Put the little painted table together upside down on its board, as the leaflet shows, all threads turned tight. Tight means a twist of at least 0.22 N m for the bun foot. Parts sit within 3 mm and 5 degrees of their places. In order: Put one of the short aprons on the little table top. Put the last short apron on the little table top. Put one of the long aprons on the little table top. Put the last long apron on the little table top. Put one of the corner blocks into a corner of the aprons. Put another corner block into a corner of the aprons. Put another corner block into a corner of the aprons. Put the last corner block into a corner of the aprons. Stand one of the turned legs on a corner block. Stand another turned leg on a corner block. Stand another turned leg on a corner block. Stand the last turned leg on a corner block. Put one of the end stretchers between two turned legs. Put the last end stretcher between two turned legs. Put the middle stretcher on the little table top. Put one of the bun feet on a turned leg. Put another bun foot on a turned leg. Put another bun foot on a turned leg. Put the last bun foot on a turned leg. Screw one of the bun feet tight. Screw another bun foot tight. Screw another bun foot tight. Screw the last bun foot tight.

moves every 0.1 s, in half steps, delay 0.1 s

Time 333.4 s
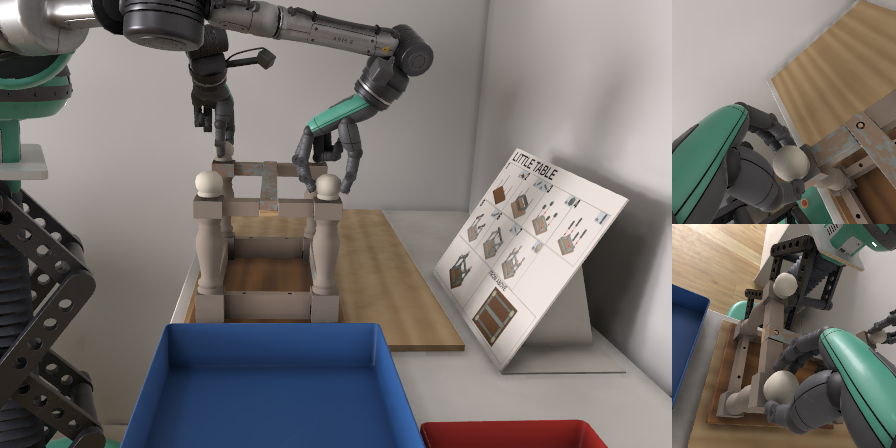C516 R500551487500600500403500524035t515522625i524570626m506574625r490540566l479539559e449492457 L449552556500600500503500400035t515481625i524430626m507430625r490460566l479461560e408491602

R498500501500552500500t501509498i499496499m500493499r500500497l501500497e481496469 L501500502500550500500t501485497i499506498m499504498r500500497e494496529
R498498501500578500500i499496499 L501500502502576499500t500490498i500505499m500503499l501500497e488498550
R497498503502594499500t501510498i499495499m500493499r500500497l501501497 L500498504501592497500r500500497
R497498503502600499500t501511498i499494499m500492498r500500497l501501497 L500498504499596498500t500490498r500500497l501499498
R500498504502602499500t501512498i499494499m500492498r500500497 L502498504500596500500t500488498i499506499m500503499l500500498
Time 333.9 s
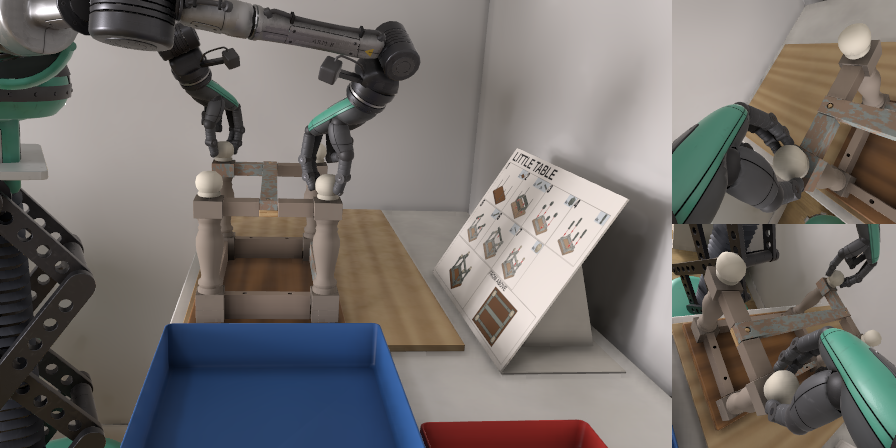C516 R499551487500600499436500576032t515524624i524569625m506572626r490540562l479539556e442492447 L449552556501600500444500417033t516479624i524430625m506431624r490460562l479461556e405489612

R500498504502602499500t501511498r500500497l500500498 L502498504502596499500t500487498i499507499m500504499r500500497l500500498e464500578
R500496504504578498500t501513497r500500497l500500498 L502498504501576497500l500500498
R502496504502538499500 L501498502499538498500t499487497i499508498r500499497l500499498
Rt500511498i499495499m499493498r500501498l500501498 L501498502l500499498
Rt500510498i499496499m499494498 Ll500499498
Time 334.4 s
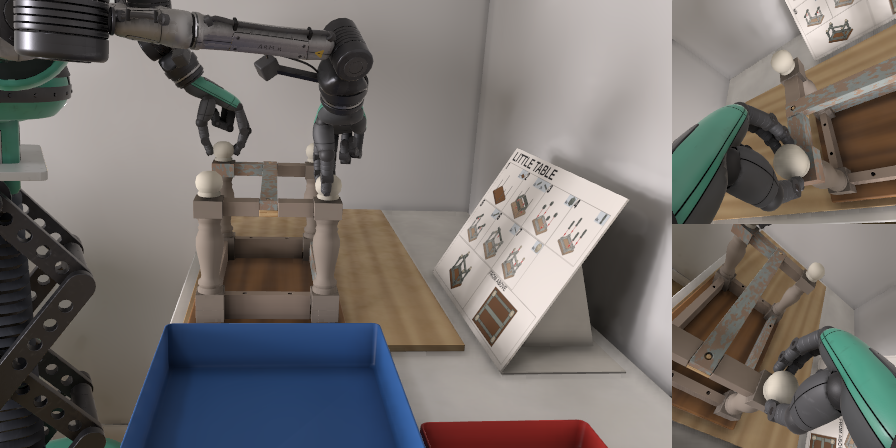C516 R499551488499600500494500600032t516523624i524569625m507572626r491540558l479540552e428497432 L449552556501600500407501464032t516478624i524429626m507430625r491459558l479460553e398488628

R501498502501500497500t499512497i499495499 Lt499492499i499506499m500503499r499499499
Rt499513497m500493498r499501499l500501499 Lr499499499l500499499
Rt499514497i499494499 Lt499491498
R503498501500498500500t500507499i500497499m500496499 L501498502500498500500t499495499i499503499m500501499
R503498501500494500500t500499500i500501500m499500500r501499501l500499501 L501498502500494500500t500500499i500501500m500501500r501501500l500501500
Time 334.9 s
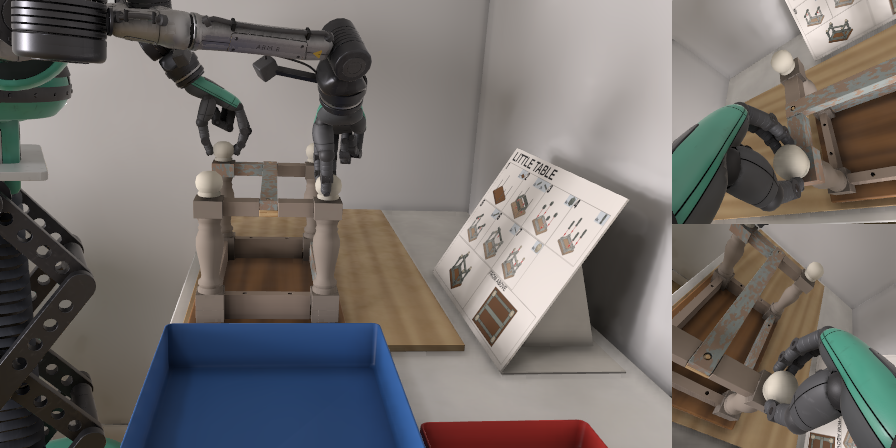C516 R499551488500600500494500600032t516523624i524569625m506572626r490541556l478542551e427497431 L449552556501600500407501464033t516478624i524429626m507430625r490458556l478458551e398488628

R502498499498466501500m500501500 L499500503500468500500t500501500i500499500m500499500
R501500497497424499500t499499500i500502500m500502500 L498500501499428503500t500501500i500498500m500498500e530508446
R503502497498394501500t499498500i500502500m500502500e576474575 L499500498499400503500t500501500i500497500m500497500e539508418
R505502496498384501500t500498500i500503500m500503500 L501500497501390502500t501502500i500497500m500497500e537514413
R503498497498382501500t500496500i500503500 L501500497500388500500t501503500m500497500
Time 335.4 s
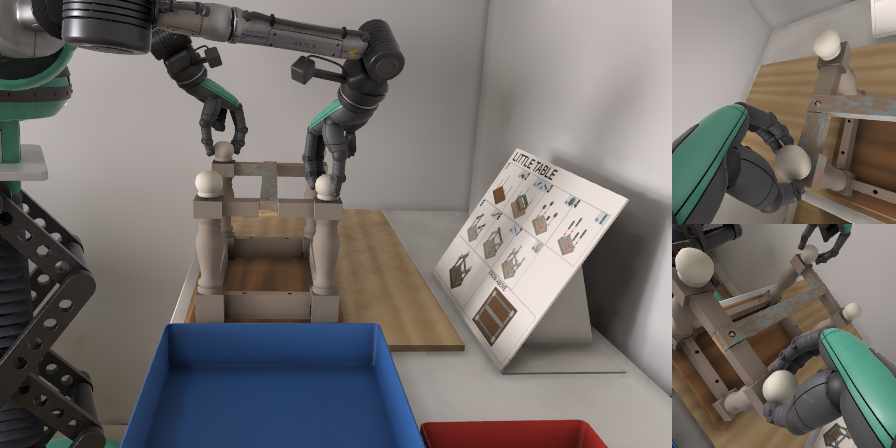C516 R499551488501600500441500581038t516521625i524572625m506574626r491540558l478540552e437494440 L449552556500600499440500420039t515481624i524427626m507428625r491459556l478459551e403489618

R499500498496382502500t500497500i500502500 L499502498501388502500e522514424
R500498500496406502500 L497500497501412502500t500501500e512486440
R500498500498452501500i500502500r500500502l501500502 L499496498500456500500t500499500i500499500m500499500r499500504l500500501
Rt499500500l500500503 Lt499499500r499501504l501501505
R497500499498498501500r499500504l500499503 L497500499500500500500r500501506l501501504
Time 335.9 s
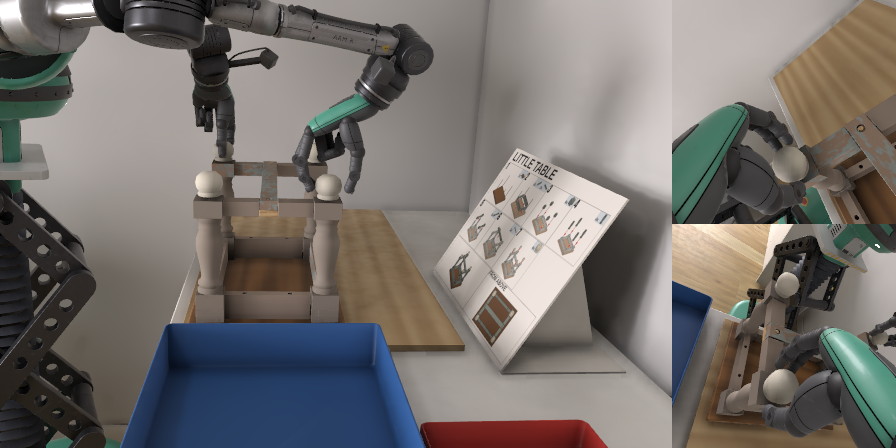C516 R500551487501600500402501521043t516517625i524576626m506576626r491540559l479540553e449491457 L449552556500600500507500400043t516483624i524425626m507425625r490459559l478459552e408490602

Rr499499504l500499505 Lr500500504
Lr500500504l500500502
Rt500506500i499494500m500494500r500500504l501500504 Lt500495500i500506500m500504501r500500503l500501504
R500500500500502500500 L500500500500502500500
R498500501500504500500t500505500i500494500m500497500 L500500500500504500500t500495500i500506500m500505500
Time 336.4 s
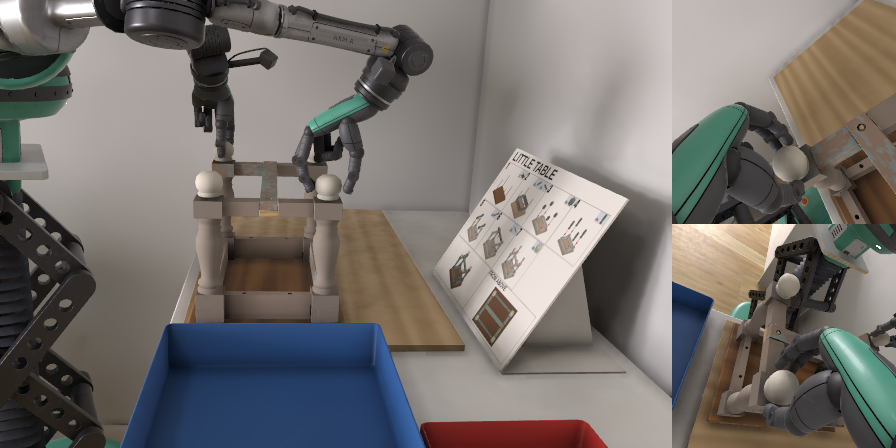C516 R500551487500600500402500520038t515520625i524573626m506574626r490540565l479539559e449491457 L449552556500600500507500400038t515481624i524427626m507427625r490460565l478461558e408491602

R500500500500506500500t500505500i500496500m500500499 L498500501500506500500t500499500i499501500m500501500
R500500500500516500500t500505499i500498499m500495498l500500499 L499500503500516500500t500494499i499503499m500502499
R500498500500530500500t501509498i499496499m500493498r500500498l500500497 L501500502500530500500t501489497i499506498m499504498r500500497l501500498
R498498501502552499500t501509498m500492498r500500497 L501500502500550500500t501485497i499507498m499506498e494498529
R497498503502578499500i499495499m500491498r500500497l501500497 L499498503500574500500r500500497l501499497e489506552
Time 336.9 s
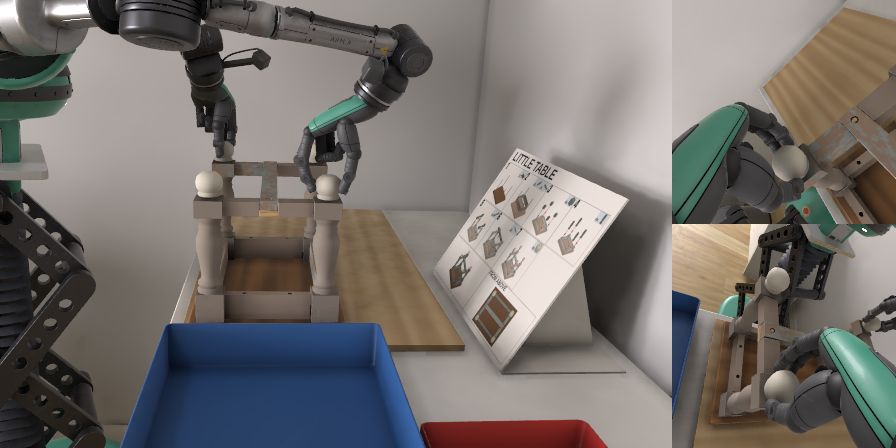C516 R500551487500600499407500537032t515524624i524570625m506573626r490540564l479539558e448492455 L449552556500600500490500401033t516479624i524430625m506431625r490460564l479461558e408490603

R497498503502594499500t500509498i499494499r500500497e455504431 L499498503501590497500i499508499m500505499r500500497
R500498504502600499500t500511498m500491498r500500497l501500498 L500498504501596497500t499486497r500500497l501500498
R500498504502602499500t500512497i499494499r500500497l500500498 L502498504500598500500r500500497l500500498
R500498504504602498500t500513496i499493498m500490497r500500497l500500498 L502498504500598500500r500500497l500500498
R502496504504578498500r500501497l500500498 L500498504499576498500
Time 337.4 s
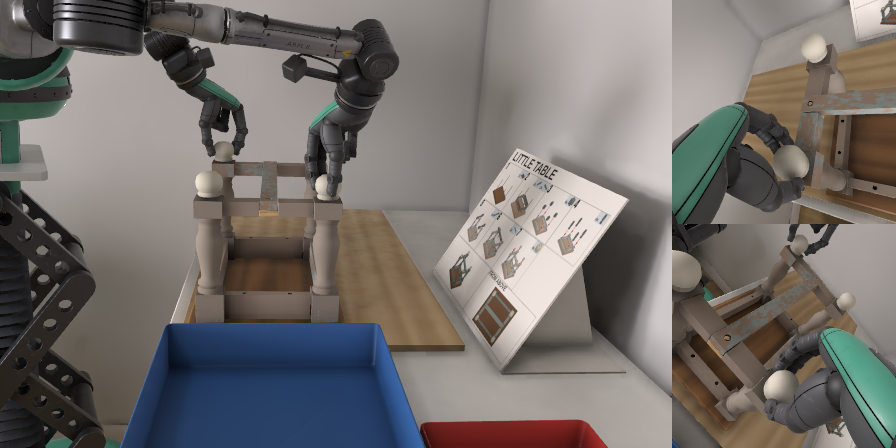C516 R499551488500600499468501595031t516524624i524569625m506572626r490540560l479540554e435494439 L449552556500600500419500441032t516478624i523430626m506431625r491460560l479461555e402488619

R503496503504540498500t500513497l500501498 L499498503499538498500r500499498l500499498
R503496503i499494499
Rr499501499l500501499 L501498502
Lt498487497r499499499l500499499
R503496501499496498500t499507499i500497499m500496499 L501498502500498500500t499493499i500505499m500502499r500499500
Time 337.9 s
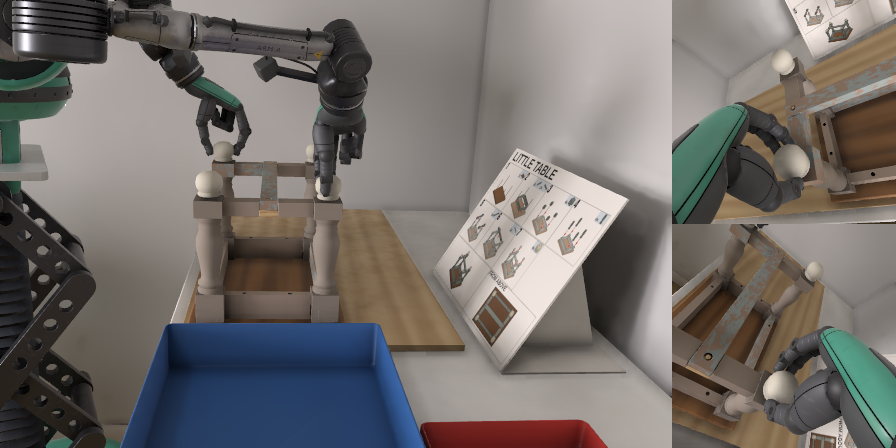C516 R499551488500600500494500600031t517524624i524568625m507572626r490541557l479541552e427497432 L449552556501600500407500464032t516478624i524429626m506431625r491459557l479459552e398487628

R503496501499494498500t500499500i500500499m500499500r501499500 L501498502500494500500t501500500i500501500m500501500r500500501l500500501
R502498499497468499500i500501500m500501500 L501498502500468500500t500501500i500499500m500499500r500501501l500501501
R503500497498424501500t499499500i500502500m500502500e561478551 L500500500498428501500t500501500i499498500m500498500
R503500497498394501500t499498500i500502500m500502500 L499500498499400503500t500501500i500497500m500497500
R505500497498384501500t500497500i500502500m500503500 L501502497501390502500t501502500i500497500m500497500e536518415
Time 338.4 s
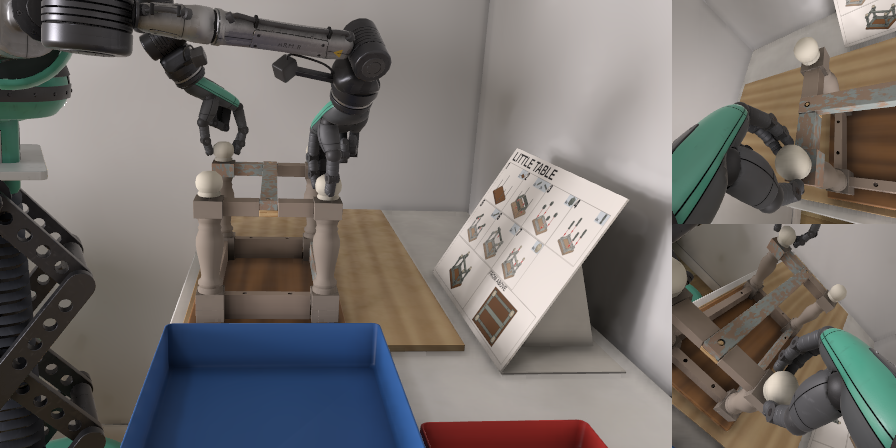C516 R499551488500600500459500591036t517521624i524571625m507574626r491540557l479541552e433495436 L449552556501600499425500434037t515481624i523428626m506430625r490460558l478460553e401488622

R504502498498382501500t500497500i499503500m500503500 L499502498501388502500t501503500i500497500m500497500
R502500499498382501500e555488585 L498500496501388502500e520508425
R500498500498408501500 L497500497501412502500e513492441
R500496500498452501500i500501500r500500502l500499502 L497496499502456499500t500499500i500498500m500498500r500500502l500500502
Rt499499500m500499499r499500504l500499504 Lt499498500i500499499r500500504l501502503
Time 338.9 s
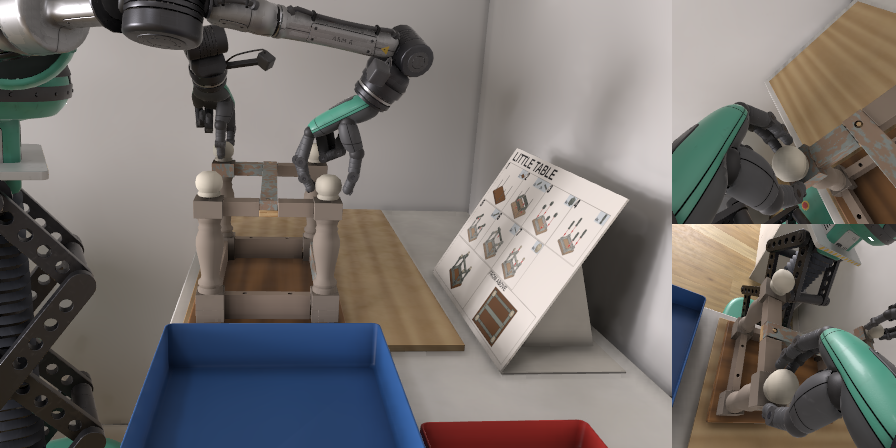C516 R500551487500600501403500523042t516518624i523574625m507577626r491540557l479541552e448491456 L449552556500600500506500400043t516484624i524424626m506426625r490460558l478460553e408491602

Ri500501500r499499504l500499503 Lr500501504l501502503
Rr499501505l501498503 L500500500i500501500r500500502l501501503
Rt499505500i500496500m500495500r500501505l501499505 Lt500495500i500505500m500504500r500500505l500500504
Rr500501504 Lt500495500
R500500500500504500500t500505500i500496500m500495500 L500500500500504500500t499500500i500505500m500504500
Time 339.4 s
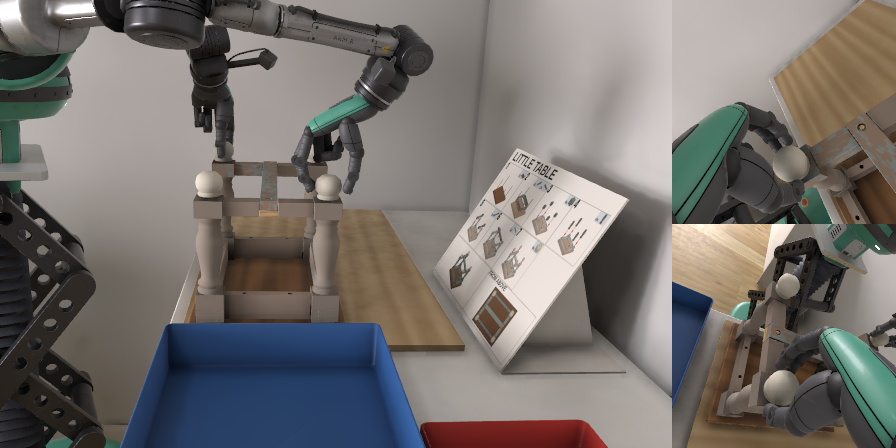C516 R500551487500600500402500520038t515520624i523573625m507574625r490540565l479538558e449491458 L449552556500600500507500400039t515481624i524427625m506427625r490460565l479462559e408491602

R500500500500508500500t500504500i500496500m499501500 L500500500500508500500t500501500i500505500m500504500
R500500500500516500500t500502499i500499500m499498499 L501500502500516500500t500497500i500501500m501500500
R500500500500530500500t500507498i500498499m499495498r500500499l500501498 L500500500500528500500t501491498i500502499m500501499r500499498l500499499
R498500501500552500500t501509498i499497499m500493498r500500497l500500497 L500500500500550500500t501486498i499504499m500503499r500500497l501500497e493498532
R496498502502578499500i499496499l501500497 L499498503500574500500t501486497i499506499m500505499l501499497e489504552
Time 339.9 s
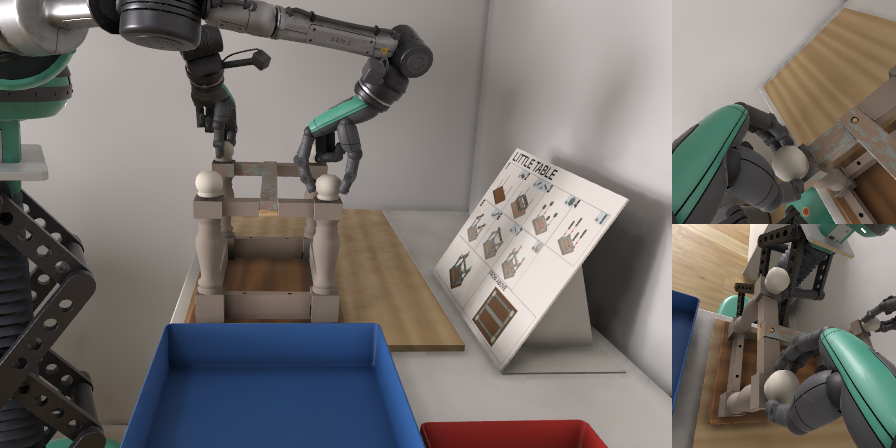C516 R500551487500600500407500537033t515524624i524571625m506574625r490541565l479539559e448492456 L449552556500600500490500401034t516479624i524430625m506430624r490460565l478461559e408490603

R497498503502594499500r500500497l501500497e452504430 L500498504499590498500t500486497i499508498m500506498r500500497
R497498503502600499500t500508498i500495499m500493498r500500497 L500498504499596498500r500500497l501500497
R498498505502600499500t500510498m500492498r500500497l500500498 L500498504500598500500t499486497r500500497l500500498e467484577
R500498504502600499500t500512498i499494499r500500497l500500498 L500498504502598499500m500505499r500500497l500500498
R500496504502578499500t500509498i499496499m500493498l500501498 L500498504501576497500r500500497l500500498
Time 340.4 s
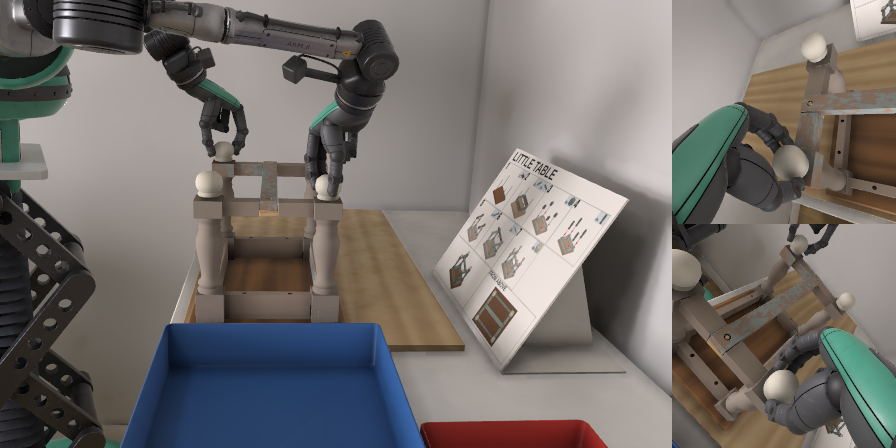C516 R499551488500600499467501595032t516524624i524570625m507573625r490540560l479539555e435494439 L449553556500600500419500441032t516478624i524430625m506431624r491460561l479460555e403488619

R502496504502540499500t500508499m500494499r500501497l500501498 L500498504499538498500
R502496504502512499500t500507499i499497500l500501498 Lt498486497r499499498l500499498
Rm500495499 L502498504500502500500
Rt499511498r499501499l500501499 L500498504500500500500
Rt499512497i499496499m499495498 Lt497486497r500499499l500499499
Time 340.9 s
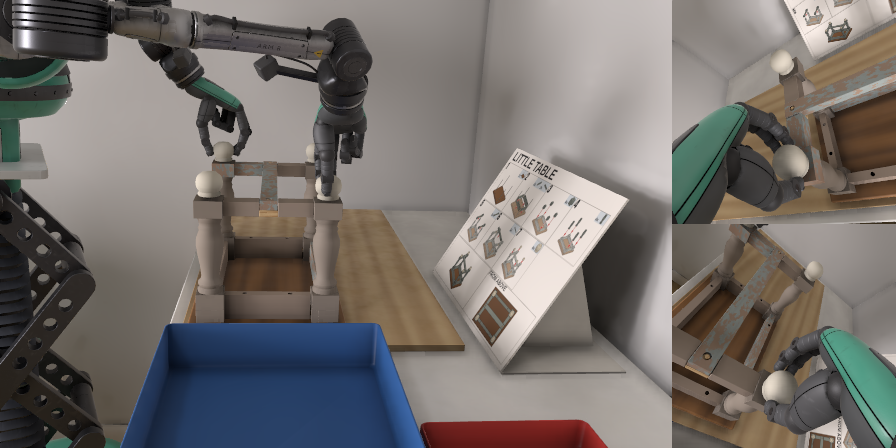C516 R499551488500600500494500600033t516523625i524570625m507572625r490541557l479541552e427496432 L449553556501600500407501464032t516478624i524430625m506431625r490459557l479459552e398487627

R501500502500496500500t500506498i500498499m500497499 L500498504500496500500t499493499i500504499m500503499
R501500502500492500500t500499500i501500500m501500500r501499500l500499500 L502498504500492500500t500501500i500501500m500501500r500500501l500501500
R502500499498468501500i500501500m500501500 L502498504498468501500i500499500m500499500r500501501l500501501
R501500497497426499500t499498500i500502500m500502500 L499498503498428501500t500501500i499498500m500498500
R503502497497394499500t499498500i499502500m500502500 L499500498498400501500t500501500i500497500m500497500e539516422
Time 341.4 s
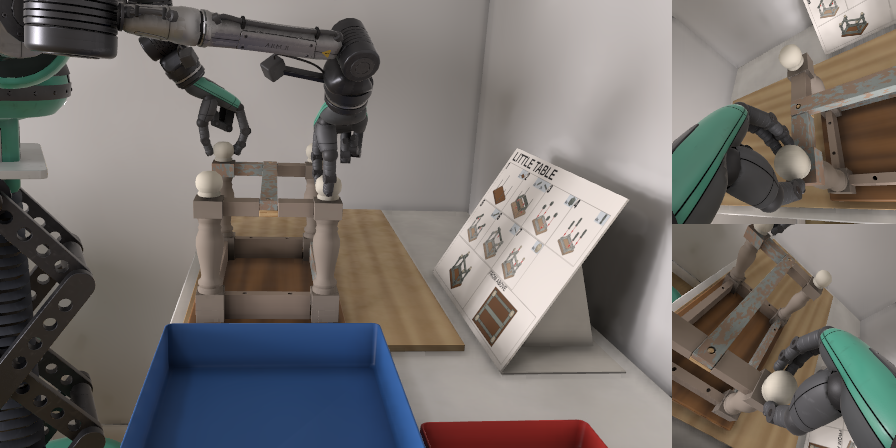C516 R499551488500600500478500597036t516521625i524571625m507573625r491541557l478540551e430495433 L449552557500600500414500449035t516480625i524429625m507431625r490460558l478460552e399488626

R503502497498384501500t500497500i500503500m500503500e578480587 L501502497501388502500t500502500i500497500m500497500e537512413
R503500497496384502500t500497500i500504500m500502500r500500502l501500502 L501500497501386502500t501502500m500497500
R504496498496384502500l501498502 L498498496501386502500e520510425
R500498500496408502500r499501504l501499504 L497500497501412502500e511490442
R498498501498454501500r499500504 L497496499502458499500t499500500m500498500r500500502l501500502
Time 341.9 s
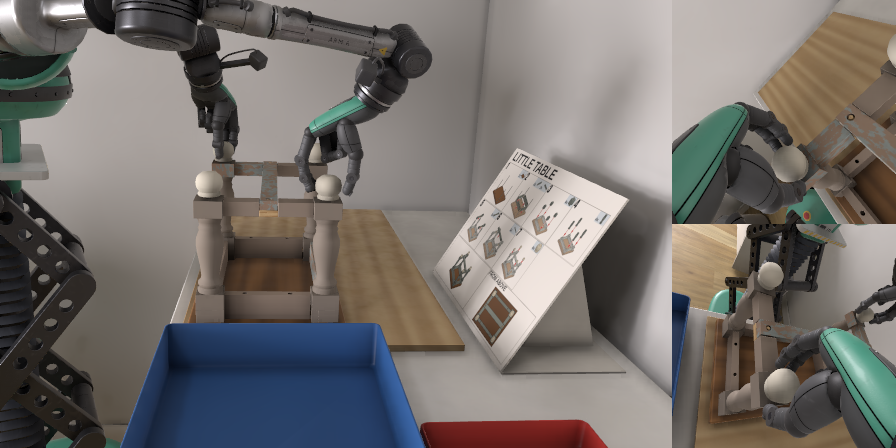C516 R500551487500600500405500531043t516518624i524576625m507576625r491541559l479539553e447492454 L449553556500600500497500400042t517483625i524426625m507426625r490460558l478460552e407492605

R497500499498486501500 Li500499500r500500504
Rt499500500r500500502l500500502 L499500498500500500500r500501504l501501505
Rr500500502 Lt499499500r500500502l500501504
Rr500500502l500500502 Lr500500502l500501504
Rm499499500r500500502l500500502 Lr500500502l500500502
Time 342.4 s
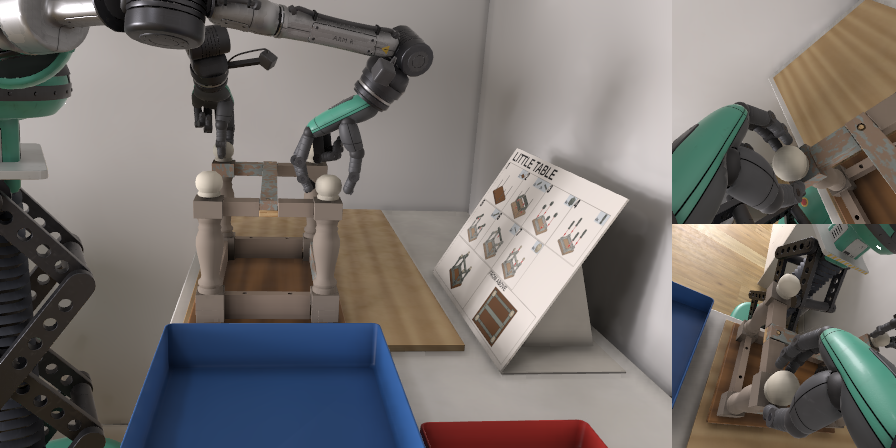C516 R500551487500600500402500520043t515518624i524576625m507576625r490541563l479539557e449491458 L449552556500600500507500400043t515482625i524425625m507424625r490460562l479461557e408491601

Rt500503500i500498500m499497500r500499502l500500502 Lt500497500i500502500m500502500r500500504l500500502
R500498500500502500500t500505500i500495500m500495500 Lt500494500i500504500m500505500
Rt500505500m500495500 L498500501500502500500i500504500
R500500500500506500500t500504500i500495500m500500499 L498500501500506500500t500500499i500504500m500504500
R500500500500510500500t500504500i500496500m500500499 L501500502500510500500i500504500m500504500
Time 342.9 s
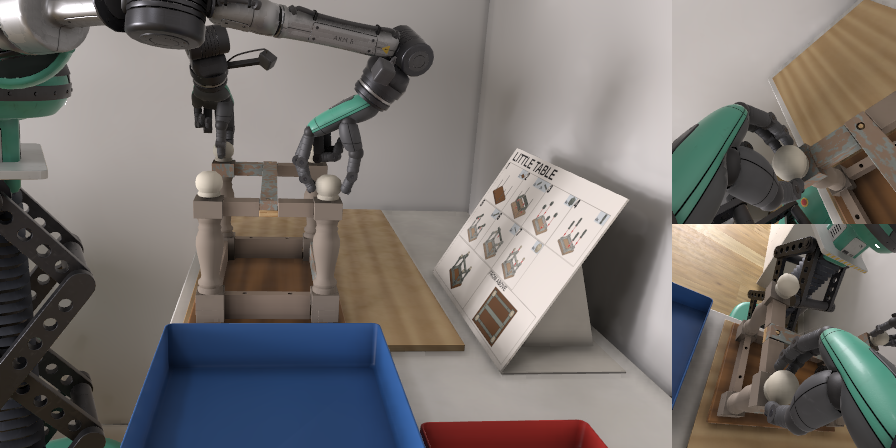C516 R500551487500600500402500521036t515522624i524571625m506574626r490540566l478539559e449491458 L449552556500600500505500400035t515479625i524428625m507429625r490460566l478461560e408491602

R498500501502524499500t500501500i499500500m500497500 L501498502500522500500t500496499i499500500m499500500
R498498501502540499500t501506498i499498499m500494499r500501499l501500499 L500498500500538500500t500489499i499501500m500502500r500499498l501500498e496502524
R498498501500564500500t501509498i499496499m500493499r500500497l501500497e474502457 L499498503500562500500t501484497i499504499m500504498r500500497
R496498502500586500500 L499500503500584500500t500484497i500506499m500505498r500500497l501500497e485496558
R497498503502598499500t500509498i499495499m500493498r500500497l501500497 L500498504501596497500i500507498m500506498r500500497
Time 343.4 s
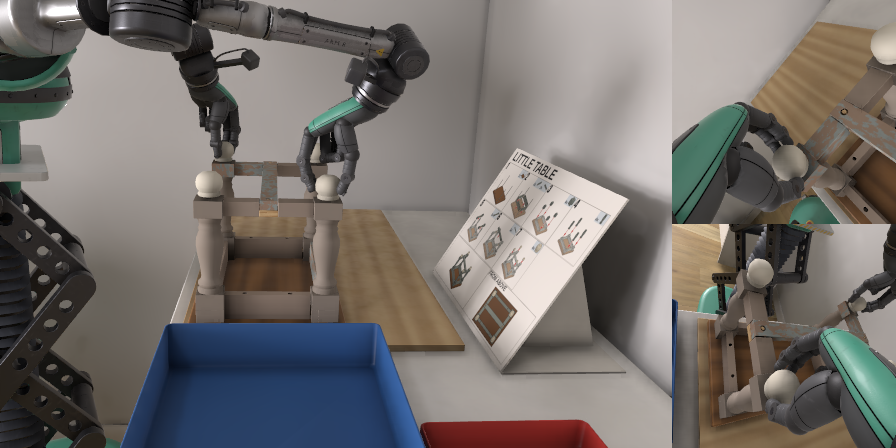C516 R499551487500600499417500556032t515524624i524570625m507573625r490540564l479539557e446492452 L449552556500600500469500405033t516478624i523429625m506431625r490460564l479461558e407490607

R500498504502602499500t501510498i499494499m500492498r500500497 L500498504499598498500r500500497l501500497
R500498504502602499500t501512498r500500497l501501498 L503498505500598500500r500500497
R500496504504594498500t500512497i499493499m499492498r500500497l500500498 L503498505502590499500r500500497l500500498
R502496504504560498500l500500498 L502498504501558497500r500500497l500500498
Rt499511498i499494499r500501497l500500498
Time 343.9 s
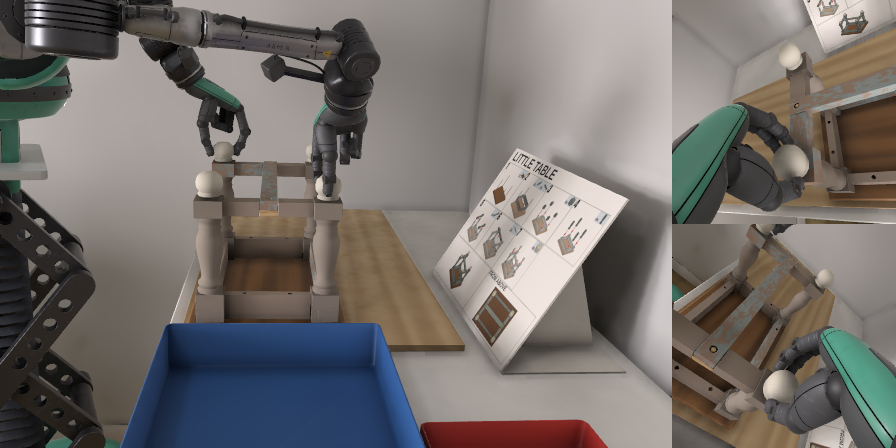C516 R499551488500600500490500599032t516524624i524570625m506573625r490540559l479539554e430496434 L449553556500600500409500460032t517478624i524430625m506431625r491460560l479461554e400487625

Rt500513497l500501498 L502498504i499507499r500499498l500499498
hold
Rt499510498i500496499m500495499 Lt499489498i499505499m500504499
R503498503500496500500t499503500i500498500m500498500 L502498504500496500500t500496500i500502500m500502500r500501500l500501501
R503498501500484500500t500499500i500501500m500501500r500500501l500499501 L500498504500486500500t500501500i500499500m500499500r500501501
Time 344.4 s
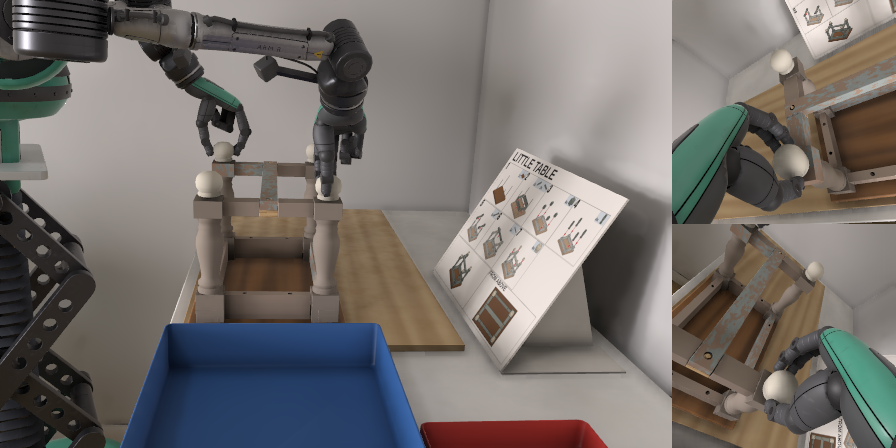C516 R499551488500600500494500600032t516524624i524569625m506572626r491541557l479540552e427496432 L449553556500600500407500464032t517478624i524429625m506431625r491459557l479460552e398487627

R502500499497446499500t500499500m500501500 L500498504498448501500t500501500i500499500m500499500
R501500497497408499500t499498500i499502500m500502500 L501500502498410501500t500502500i500498500m500498500
R504502498498388501500t499498500i500502500m500502500e579476585 L501502497500392500500t500502500i500498500m500497500e540518415
R503502497498382501500t499497500i500504500m500504500 L500500496501388502500m500497500
R503498497496380502500i500504500m500502500r500500501 L500498496501386502500e525516420
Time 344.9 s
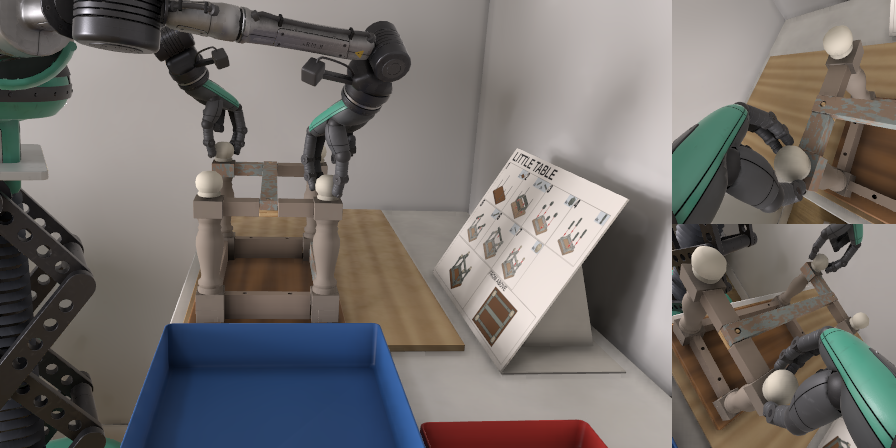C516 R500551488501600500433501574038t516520625i524573626m506575626r491541558l478539553e439493443 L449553556501600500448500414039t516482625i524426625m507428625r491460558l479461553e404490616

R500498500496390502500l501500501 L498500496501394502500e516494429
R500496500499430503500r500500502l500500503 L497498499500434500500i500499500m500498500r500500502l500500502
R497498499499472503500r500498503l500500503 L498498501500476500500t499500500r500500503
Rr500498503l500499503
Rr500500502l500500502 L499500498r500500502l501500502
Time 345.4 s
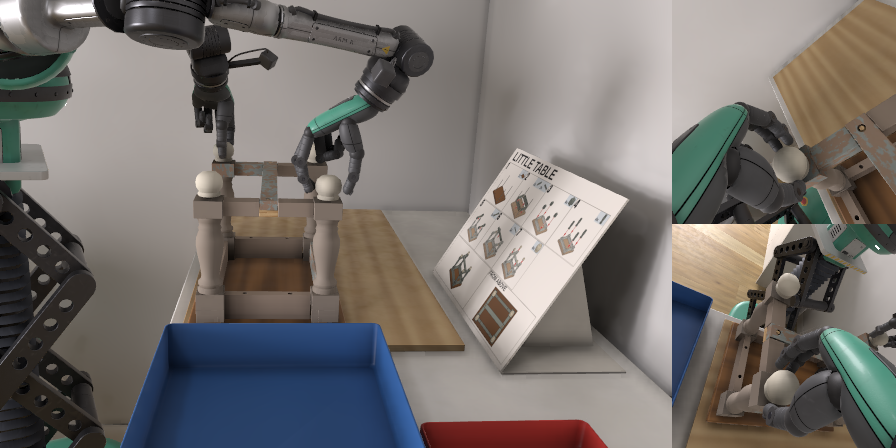C516 R500551487500600501402500520043t516518625i524576626m506577626r491539561l478539555e449491457 L449552556500600500507500400042t516482625i524425625m507425625r491460561l478461555e408491602

R500500500r500500502 Lr500500502
Rl501500502 Li499499500l500500502
Rt499505500i500494500m500494500r499501504l501500503 Lt499494500i499505500m500505500r499499504l500500503
L500498500500502500500l500500503
R500500500500504500500t500505500i500494500m500494500 L500498500500504500500t499498500i500505500m500505500
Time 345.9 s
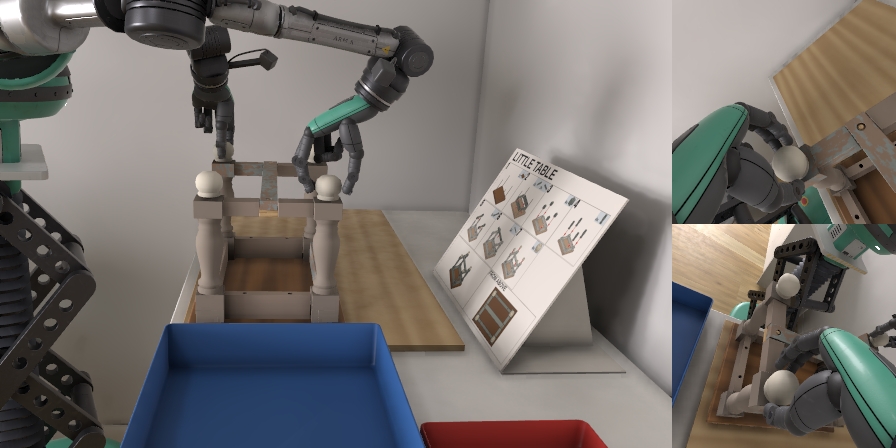C516 R500551487500600500402500520038t515521625i524573626m506574626r490540565l479539559e449491458 L449552556500600500507500400037t515480625i523428626m507427625r490460565l479461558e408492602

R500500500500508500500t500501500i500499500m500497499 L498500501500506500500t500498499i500501500m500501500
R500500500500516500500t501506499i500497499m500495498r500500499l500500499 L499500503500516500500t500492498i500503499m500502499r500500499l500500499
R500500500500530500500t501511497i499495498m500493497r500500497l500500497 L501500502500530500500t501486497i499505498m500504498r500500497l500500497
R498498501500552500500t501514496i499493498m500491497 L501500502500550500500t501484497i499506499m500505498l501500497e494496529
R497498503501578497500r500500497l501500497 L500498504501574497500r500500497e488498550
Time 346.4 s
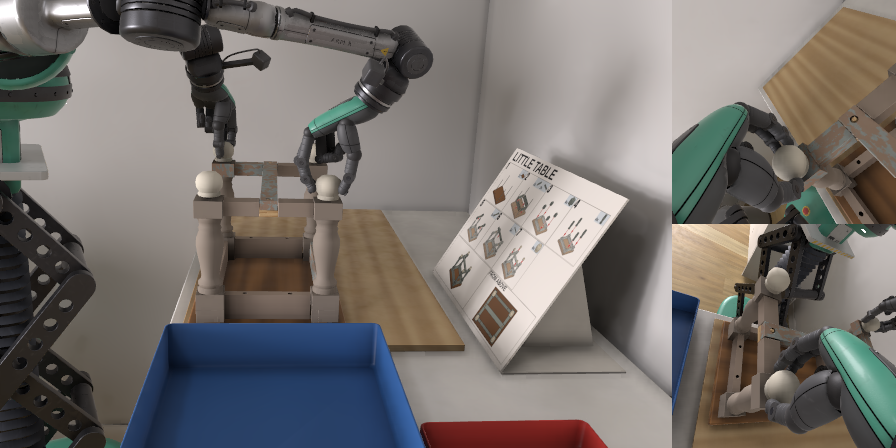C516 R500551487500600500407500537032t515525624i524570625m507573626r490540564l479539558e448492456 L449553556500600500489500401033t516478624i523430625m506431624r490460564l479461558e408490604

R498498505502594499500t501512497r500500497l501501497 L500498504501590497500i500507499r500500497l501499498
R500496504502600499500 L500498504500596500500t500485497l501499498
R500496504502602499500r500500497l500500498 L502498504500598500500r500500497l500500498
R501496506502602499500t500510498i499495499l500500498 L503498505499598498500l500500498e462494579
R503496505504578498500t499512498i499494499r500501497l500500498 L500498504501576497500r500499497l500500498
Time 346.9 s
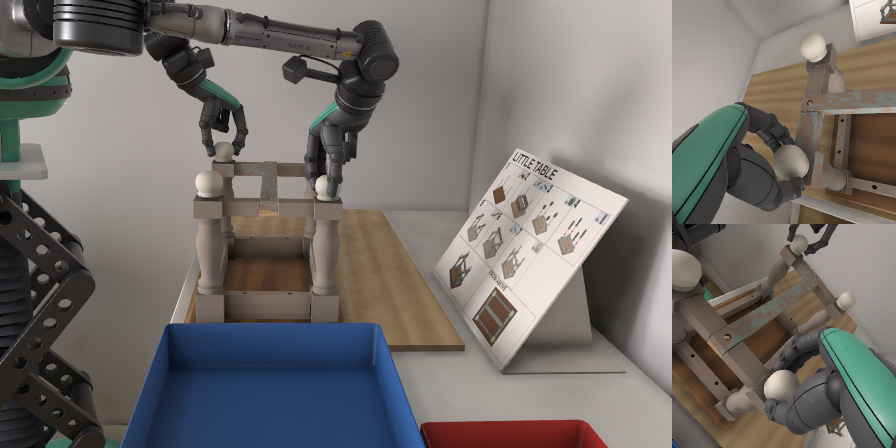C516 R499552488499600499468501595031t516525624i524569625m507573626r490540560l479540554e435494439 L449553556500600500419500441032t516478624i524430625m507431624r490460560l479460554e402488619

R504496505504538498500l500501498 L500498504501538497500
R503496503t499513497r500501498 Lr500499498l500499498
Rr500501498l500501499
R503498503499500498500
Lt498487497r500499499l500499499
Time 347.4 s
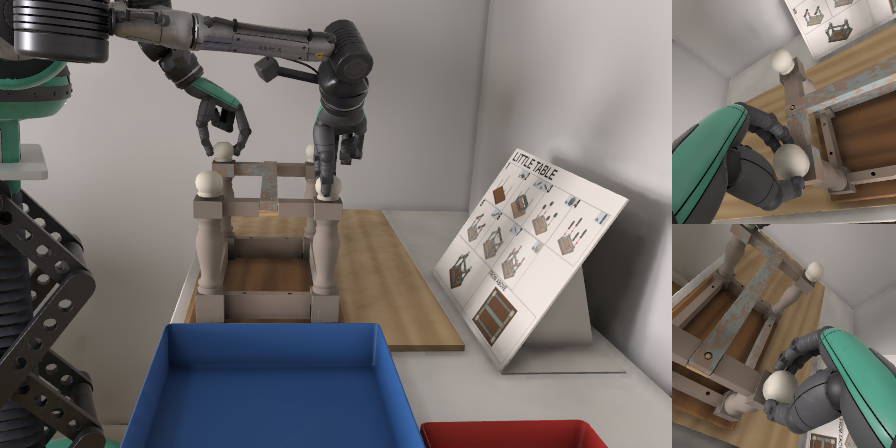C516 R499551488500600501494499600031t516524624i524569625m507572625r490541557l478541552e428497432 L449553556501600500407501464032t517477624i524429626m507431625r490459557l478459552e398488628

Rr500502499l500501499
R503498501500496500500t499507499i500497500m500496499r500501500 L502498504498498501500t499493499i499504499m500503499
R503498501500492500500t500501500i500501500m500499500r500499500l500500501 L502498504498494501500t501500500i500499500m500501500r500501501l500501501
R503498501497468499500t500499500m500501500l500499501 L502500504500468500500t500501500m500499500
R501500497497426499500t499499500i500502500m500502500 L501500502501426502500t500501500i500498500m500498500
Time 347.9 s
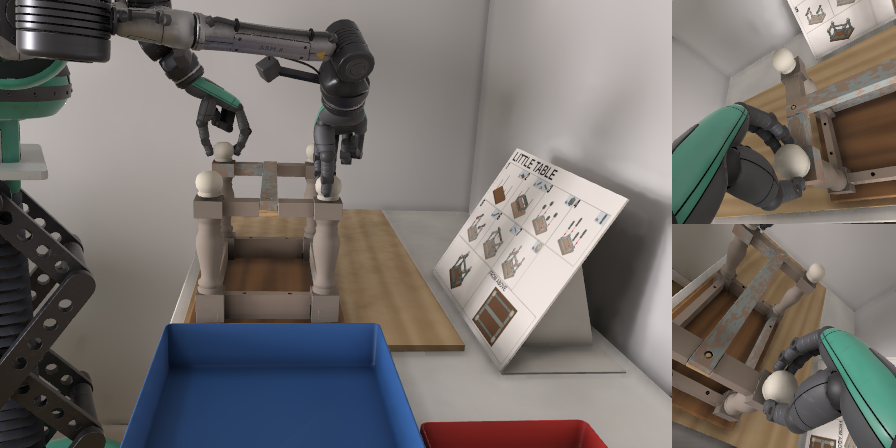C516 R499551488500600500490500599034t517523625i524570625m507572626r490542556l478542551e428496432 L449552556501600500408500460034t517479625i524428626m507431625r490459557l478459551e398488628

R503502497497394499500t499498500i500502500m500502500e576474575 L501500497499398503500t500501500i500498500m500497500e541514417
R505502496498382501500t499498500i500502500m500503500 L502502495498388501500t500501500i500497500m500496500e537514413
R505498496498380501500t500496500i500503500 L501500497500388500500t500502500i500497500
R499500498496380502500t500497500 L499500498501388502500e522514424
R498498501498406501500e536490563 L497498499501412502500e513488441
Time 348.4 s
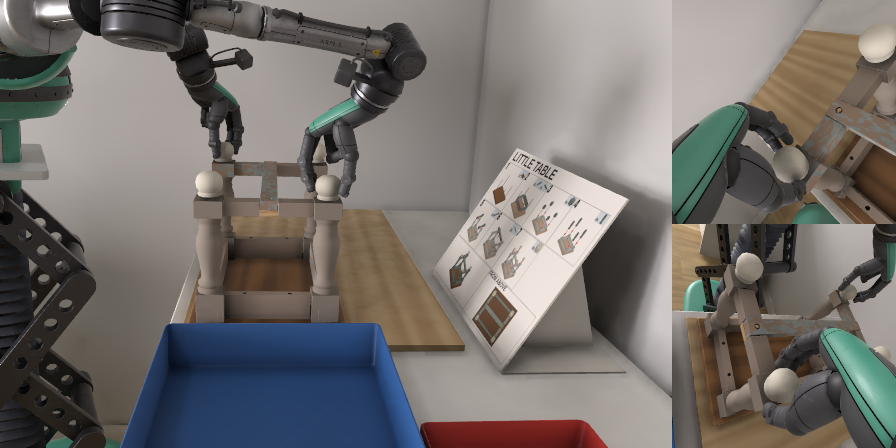C516 R500551487501600500413501550042t516519625i524574625m507577626r490541556l478541552e444492450 L449553556500600499477499403042t516482625i525424626m507426625r490459557l478459552e406492609

R500498500499452503500i500501500r500499502l501500501 L497498499500456500500i500499500r500500501
Rt499500500r500499503l501498503 L499498498500488500500t499500500m500499501r500501503l500500503
Rr500500507l501498506 Li499500500r500501506l501501503
Ri499501500r500500506
Rt499506500i499495500m499494500r500500506l500500505 L500500500500502500500t499494500i499506500m500505500r500500506l501501505
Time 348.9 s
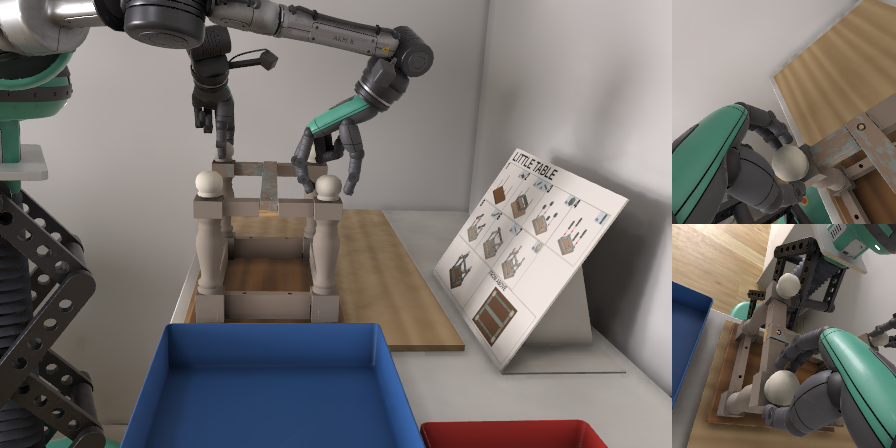C516 R500551487500600500402500520043t516518625i524575625m507577626r490540562l479539556e449491458 L449552556500600500507500400043t516483625i524423626m507425625r491460562l478460555e408491601

Li500506500
R498498501500504500500t500506500i500495500m500497500 L498498501500504500500t500494500i500506500m500506500
R498498501499508498500t500501500i500499500m500497499 L498498501500508500500t500498499i500501499m500501499
R500498500500516500500t500506498i500498499m500495498r500500499l501500499 L501500502500516500500t500492498i500503499m499502499r500499498
R500498500500530500500t501512497i500495499m500492497r500500497l501500497 L501500502500528500500t500487497i499505499m499504498r500500497l500500497
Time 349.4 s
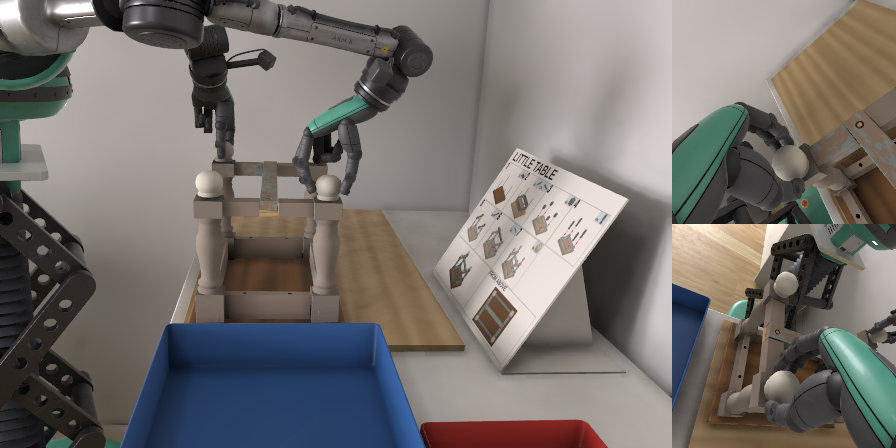C516 R500551487500600500403500524034t515523625i524571626m506574626r490540566l478539560e449491457 L449552556500600500503500400035t516479625i524429625m507430625r491460566l479461559e408491602

R498500501500552500500t501514496i499494498m500491497 L499498503500550500500t500484497i499506499m500506499e493498532
R497500503502578499500t501512497i499494499r500500497l501500497 L500498504499576498500t500485497r500500497l501500497e489504552
R497498503502594499500i499494499m499490498r500500497 L500498504501592497500i500507499r500500497l501499498
R498498505502600499500l500500498 L500498504501596497500m500505498l501499498
R500498504502600499500t501512498r500500497l500500498 L502498504500598500500t499485497r499500497l500500498
